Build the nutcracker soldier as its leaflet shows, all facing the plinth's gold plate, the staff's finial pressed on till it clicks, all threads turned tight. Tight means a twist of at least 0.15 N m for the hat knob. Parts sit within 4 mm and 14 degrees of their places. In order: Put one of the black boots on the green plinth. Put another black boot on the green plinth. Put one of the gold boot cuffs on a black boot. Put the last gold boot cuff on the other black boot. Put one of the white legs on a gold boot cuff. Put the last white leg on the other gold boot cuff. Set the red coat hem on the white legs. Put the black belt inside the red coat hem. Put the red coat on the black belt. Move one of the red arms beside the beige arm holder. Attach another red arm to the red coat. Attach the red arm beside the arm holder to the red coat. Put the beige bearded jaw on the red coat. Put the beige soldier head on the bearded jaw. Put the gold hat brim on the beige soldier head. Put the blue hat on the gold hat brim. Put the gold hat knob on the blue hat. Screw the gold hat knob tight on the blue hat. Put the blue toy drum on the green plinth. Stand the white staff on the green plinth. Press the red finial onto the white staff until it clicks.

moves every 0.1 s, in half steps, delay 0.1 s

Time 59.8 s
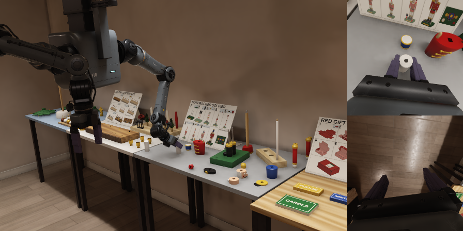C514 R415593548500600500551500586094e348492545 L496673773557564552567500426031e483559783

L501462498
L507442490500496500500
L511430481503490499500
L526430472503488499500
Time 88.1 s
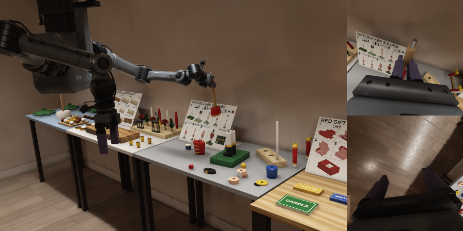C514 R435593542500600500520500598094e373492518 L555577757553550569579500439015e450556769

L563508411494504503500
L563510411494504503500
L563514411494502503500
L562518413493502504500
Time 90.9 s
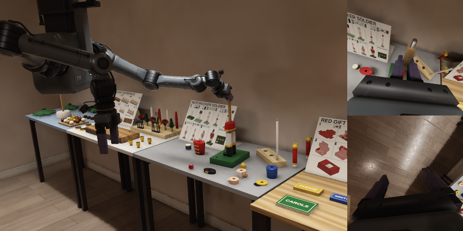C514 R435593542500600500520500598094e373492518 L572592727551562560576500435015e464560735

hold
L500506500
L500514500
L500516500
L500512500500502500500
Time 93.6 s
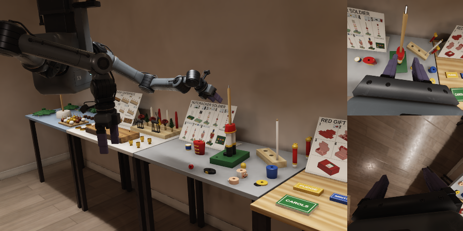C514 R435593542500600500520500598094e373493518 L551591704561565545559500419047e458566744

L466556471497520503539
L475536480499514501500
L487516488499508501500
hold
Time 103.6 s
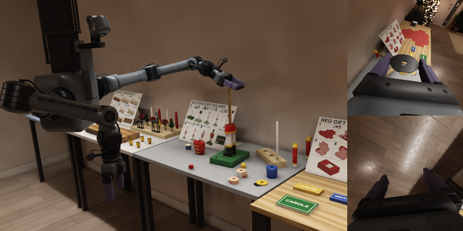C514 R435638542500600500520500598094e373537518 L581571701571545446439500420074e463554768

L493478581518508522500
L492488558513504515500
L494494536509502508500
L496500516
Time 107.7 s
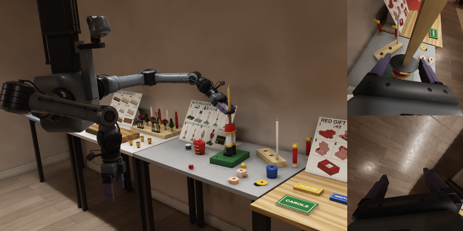C514 R435638542500600500520500598094e373538518 L572612724560561448434500425074e457563776

L500560500
L499546499
L499528501
L501516501
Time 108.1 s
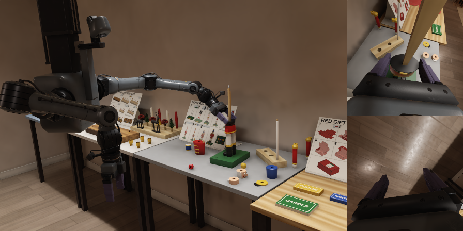C514 R435638542500600500520500598094e373538518 L572625724560561448434500425074e457568775

hold
hold
L497504500
hold
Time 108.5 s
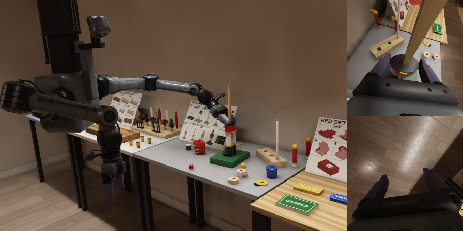C514 R435638542500600500520500598094e373538518 L572627724560561448434500425074e457569775

hold
L500504500501500501515
hold
hold
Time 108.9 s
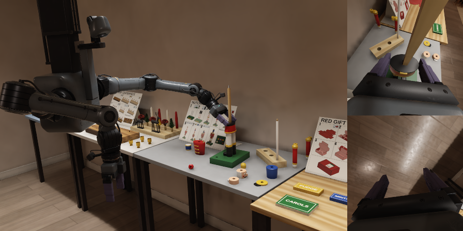C514 R435638542500600500520500598094e373538518 L572627724560561448434500425074e457569775

hold
hold
hold
L499496501
L489488509
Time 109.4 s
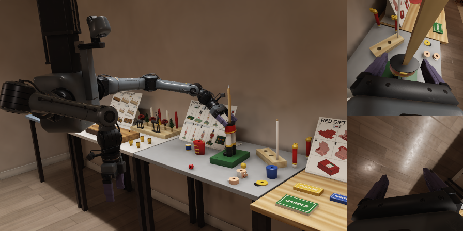C514 R435638542500600500520500598094e373538518 L572628724559561448434500425089e457569775

L478476521
L462462535500498500500
L452452546499494499500
L455464543497482497500e441482554
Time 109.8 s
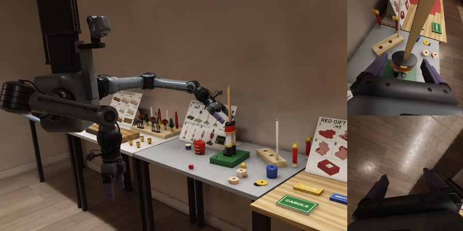C514 R435638542500600500520500598094e373538518 L567623728560561449435500424089e452567781

L464484535497470497500
L468496528497466497500
L467504529498464496500
L464512532498462496500
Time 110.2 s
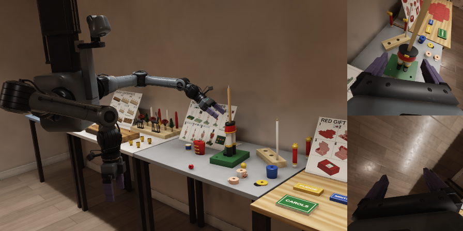C514 R435638542500600500520500598094e373537518 L558617736570559460451500413089e440564791

L464518532498462496505
L463524531498462496500
L463528531498462496500
L463532531498462496500
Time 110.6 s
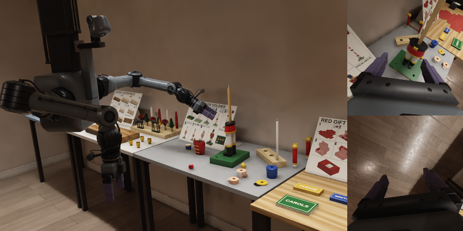C514 R435638542500600500520500598094e373537518 L550621743581556482478500402089e431565796

L463532531500464494500
L463536531501464496500
L464538530500462497500
L466540528501462496500
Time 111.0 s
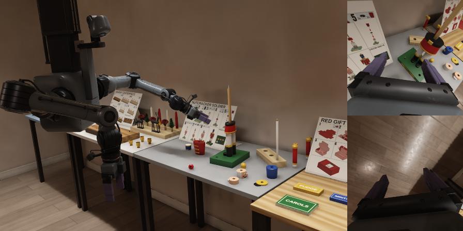C514 R435638542500600500520500598094e373537518 L542628750584553506507500400094e428567797

L467542527501462496500
L468544525501462496500
L470544524503462497500
L473544524503462497500
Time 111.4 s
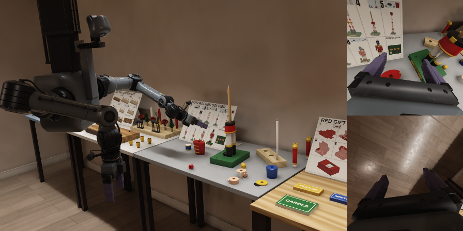C514 R435638542500600500520500598094e373537518 L535636756582551527532499405094e431570795

L477542522503462497500
L482540519503464497500
L486536515503468497500e534570461
L489528512501478499500e517558464
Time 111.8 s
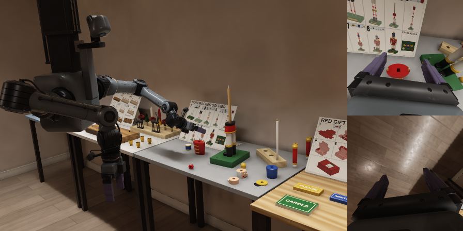C514 R435638542500600500520500598094e373537518 L529647761570548553560500420094e439579789

L493518507500486500500e506544479
L497510506501492501500
L500504503
hold
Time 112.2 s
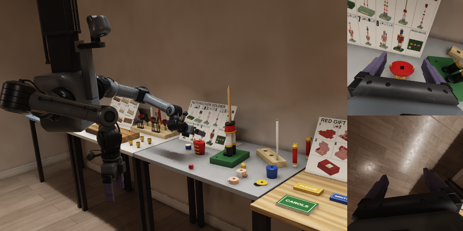C514 R435638542500600500520500598094e373537518 L527651762564547561569500427094e442589784

hold
hold
L501514501
L503530503
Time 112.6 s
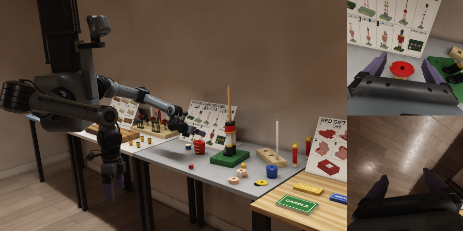C514 R435638542500600500520500598094e373537518 L527651763564547561569500428094e442589784

L504550504
L504564504
L504562504
L503552503
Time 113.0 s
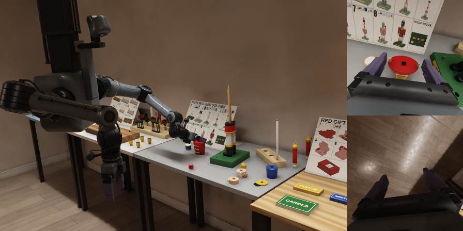C514 R435638542500600500520500598094e373537518 L528663764563547562569500428094e446586782

L503536503499502499500
L501524501
hold
L500504500
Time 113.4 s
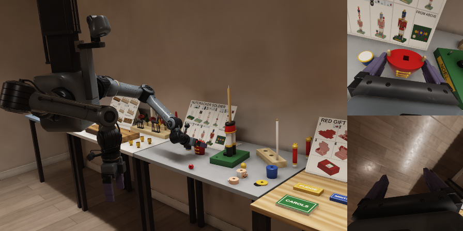C514 R435638542500600500520500598094e373537518 L529670764564547561569500428094e449586779

hold
L500500500500500500460
L500500500500500500460
L500500500500500500460
L500500500500500500460
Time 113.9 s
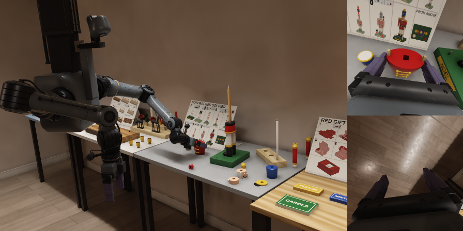C514 R435638542500600500520500598094e373537518 L529671764564547561569500427088e449586779

L500500500500500500490
L500500500501500501490
L500500500501500501490
L500500500500500500500
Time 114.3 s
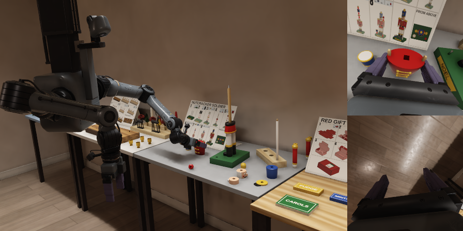C514 R435638542500600500520500598094e373537518 L529671764564547561569500427087e449586779

hold
hold
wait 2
L500482500
L501462499500502500500
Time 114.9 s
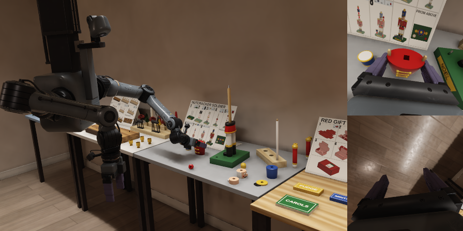C514 R435638542500600500520500598094e373537518 L529671764564547561569500427087e449586779

L510434495500508500500
L520410494500516500500
L531400490500526500500
L538400489500534497500
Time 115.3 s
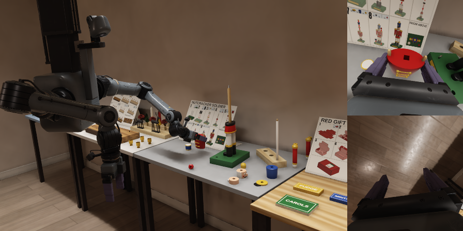C514 R435638542500600500520500598094e373537518 L531657763568547556564500423087e446580784

L542400487500536497500
L543402486499538499500
L548402484499538499500
L549402486500536497500
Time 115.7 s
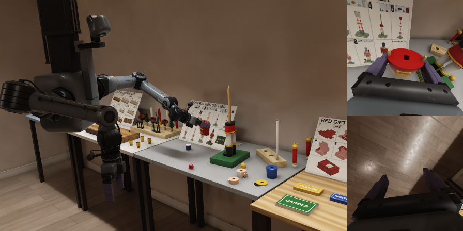C514 R435638542500600500520500598094e373537518 L538638761579547539545499411087e437566793

L549402486500536497500
L550404487500538497500
L552404485500538497500
L552408485500536497500
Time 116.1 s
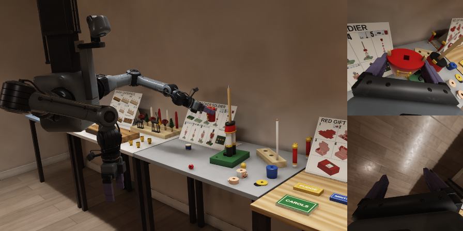C514 R435638542500600500520500598094e373537518 L550614757588545512514499401087e430562797

L553408484500536497500
L553406484499536499500e521472487
L552408483499536499500
L553408481500536497500
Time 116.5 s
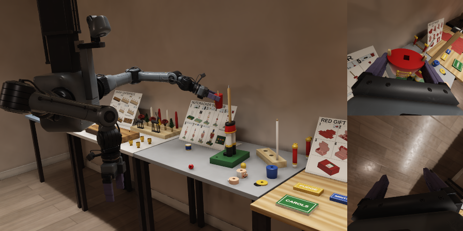C514 R435638542500600500520500598094e373537518 L562594754589544486486498401087e432558796

L553412478500536500500
L551410474500536500500
L551410469501536499500
L548416463503534500500
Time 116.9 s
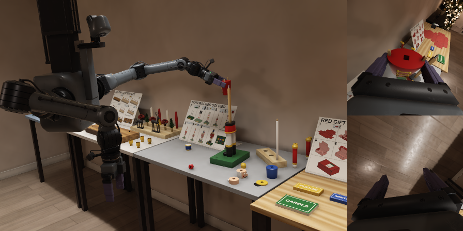C514 R435638542500600500520500598094e373537518 L572576750583544465462498408087e443551788

L538428456501530501500
L525444455503524503500
L513466463504516501500
L503480473504508501500
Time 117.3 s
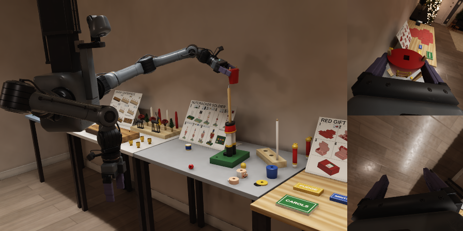C514 R435638542500600500520500598094e373537518 L582558740570545445438499421087e457541772

L500494486
hold
hold
hold
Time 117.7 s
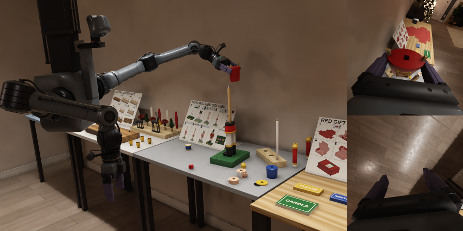C514 R435638542500600500520500598094e373537518 L583555736568547443435501424087e459538768

L501500501499502501500
hold
L500498500
hold
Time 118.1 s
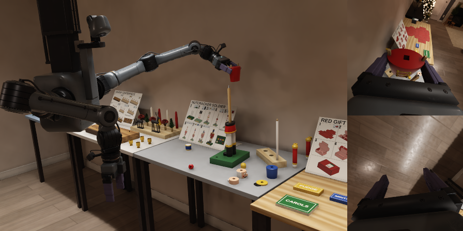C514 R435638542500600500520500598094e373537518 L583555736567547442435500424087e460538767

hold
hold
L488502486
L476504473499500499500
L462504462
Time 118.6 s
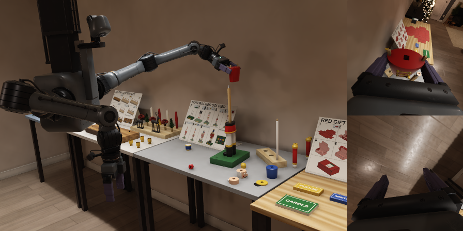C514 R435638542500600500520500598094e373537518 L581556734567547442435500424087e459538768

L457504455
L462504459497502500500
L473508470
L487514485
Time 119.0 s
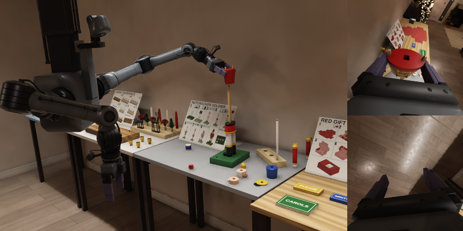C514 R435638542500600500520500598094e373537518 L573557725567546442435499424087e453542777

L496520496
L500522500499500499500
L500520500
L500520500
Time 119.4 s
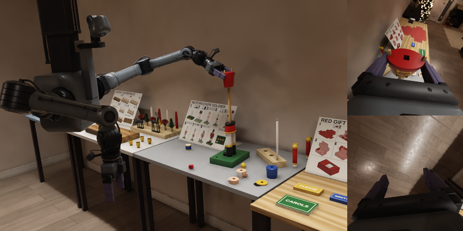C514 R435638542500600500520500598094e373537518 L572561724567545441434499425087e452544779

L500514500
L500508500
hold
hold
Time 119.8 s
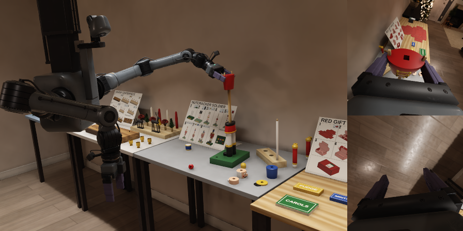C514 R435638542500600500520500598094e373537518 L572564724567545441434499424087e451546780

hold
L500516500e497500503
L500534500
L500550500
L500564500
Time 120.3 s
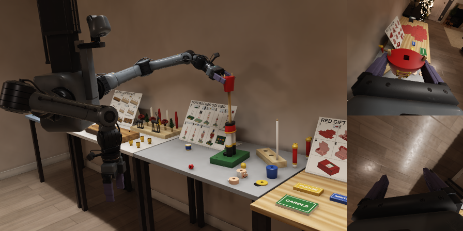C514 R435638542500600500520500598094e373537518 L572568724567545441434499424087e451547781

L500570500
L499570501
L500568500
L500568500
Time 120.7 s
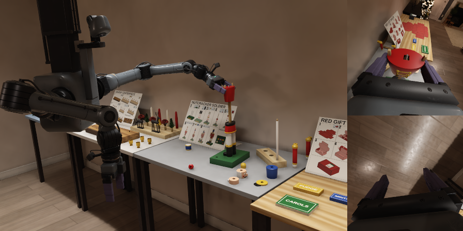C514 R435638542500600500520500598094e373537518 L572583724567545441434499424087e450553782

L500568500
L499570501
L499570501
L500566500
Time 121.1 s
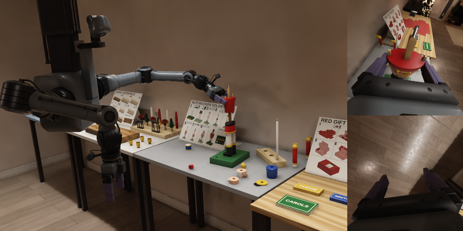C514 R435638542500600500520500598094e373537518 L572598724567545441434499425087e451559783

L500554500
L500538500
L500524500
L500514500e504498498
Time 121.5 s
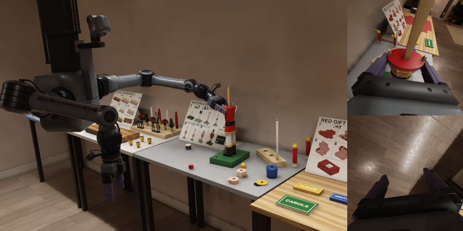C514 R435638542500600500520500598094e373537518 L572611724567545441434499424087e451563782

hold
hold
hold
L500504500500500500510
hold
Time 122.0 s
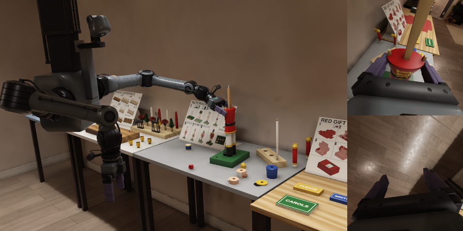C514 R435638542500600500520500598094e373537518 L572612724567545441434499425087e452563782

hold
hold
hold
hold
R499496499500496500500 L495494506
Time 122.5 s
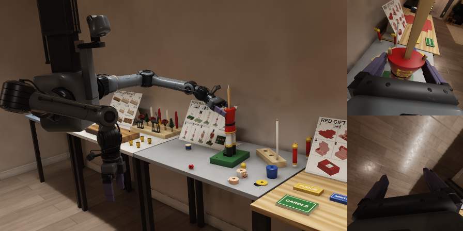C514 R435638542500600500520500598094e373537518 L572613724567545441434499425094e452563781

R498492496500492503500 L482486516
R495488490502484507500 L468478528
R494482483502472510500 L459470538
R492476479500466511500 L460470537
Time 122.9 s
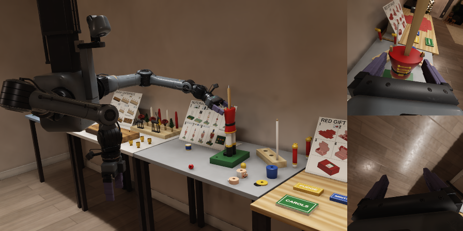C514 R434636541497600500514500599094e373536519 L568610727567545441435499424094e448562785

R491476475499466513500 L468478525
R492476473499466513500e523452522 L462478520501502501500
R492476473499464513500e525446526 L446470523501504501500
R491476472498464511500 L429462529500504500500
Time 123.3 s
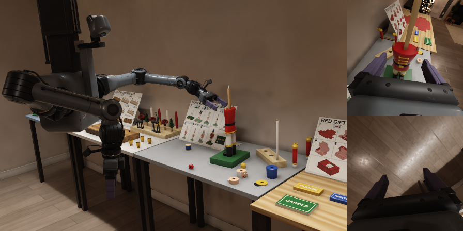C514 R433631536488599498487500599094e377528522 L559604734567546441434499425094e439560792

R488478472496466513500 L416456531500504500500
R489478471495466512485 L410452529501506501500
R493480469495464512500e524458527 L408452526501508501500
R493480469495464512466e525450534 L406454524501508501500
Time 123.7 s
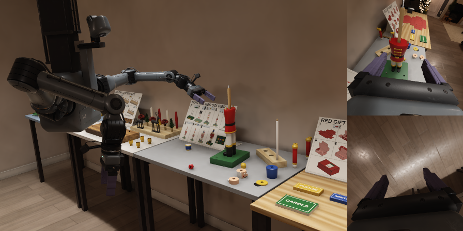C514 R431626530481598492461500592094e380521526 L541595740565546440432500427094e422561800

R493478469493466510500e518462528 L407454523500506503500
R492478468492466509460e511474521 L407452520500508503500
R492478468490464510472 L406452519501508501500
R492480468490464510500 L406454519501508501500e432522505
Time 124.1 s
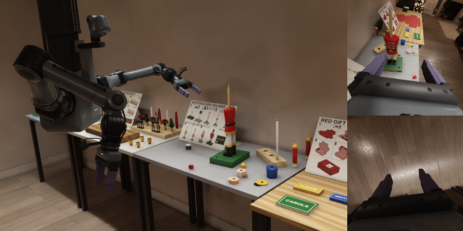C514 R429621522477595481437500578064e384512532 L521584745562547437428500430094e404563805

R493480466492466509500 L404454520501508501500e434524501
R495480465490466507500 L409454519500508500500e441524499
R493480466489464506500 L416458517500508503500e452520496
R495480468489464506500 L434466515
